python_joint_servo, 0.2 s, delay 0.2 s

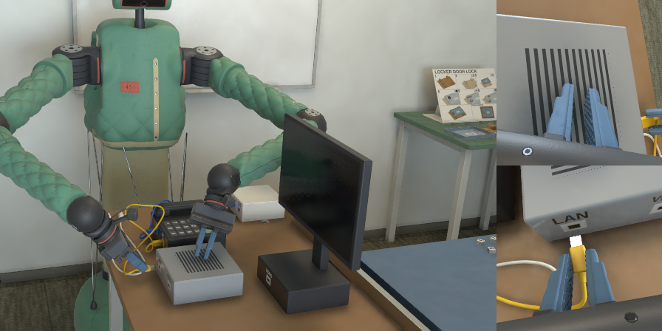R joints 79 30 -91 65 -56 63 -75, 961 -85 43, -8 65 -75, 99 12 0, 15. L joints 76 33 -85 83 -116 48 49, 998 65 83, 53 -36 -77, -22 -93 29, 13. Torso joints 633. Base. Camera 2467 -237 828, -91 26 -32, 25 97 5
right.servo_j([1.370, 0.518, -1.591, 1.133, -0.985, 1.095, -1.303])
right.gripper.move(0.015)
left.servo_j([1.331, 0.569, -1.485, 1.454, -2.018, 0.833, 0.847])
left.gripper.move(0.013)
torso.move(0.633)
base.move(0.000, 0.000, 0.000)

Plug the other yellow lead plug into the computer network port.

right.servo_j([1.366, 0.506, -1.585, 1.130, -0.980, 1.089, -1.294])
right.gripper.move(0.005)
left.servo_j([1.326, 0.565, -1.487, 1.446, -2.011, 0.832, 0.842])
left.gripper.move(0.014)
